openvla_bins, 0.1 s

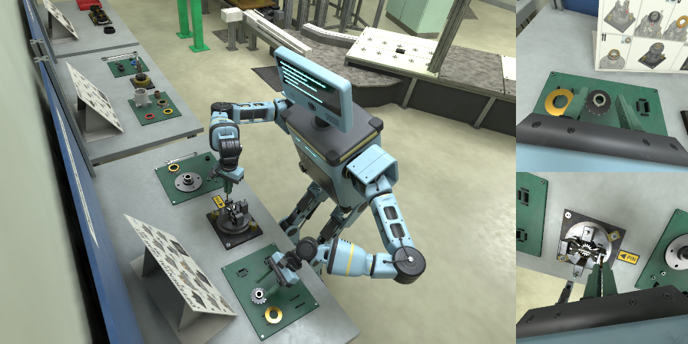R -120 72 1317, -8 76 64, -88 -36 31, 5. L 16 396 1136, -71 68 16, -46 -63 63, 51. Base. Camera 1134, 5 -72 -69

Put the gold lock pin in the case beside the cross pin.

128 129 129 127 127 129 0 128 128 128 128 128 128 118 128 128 128
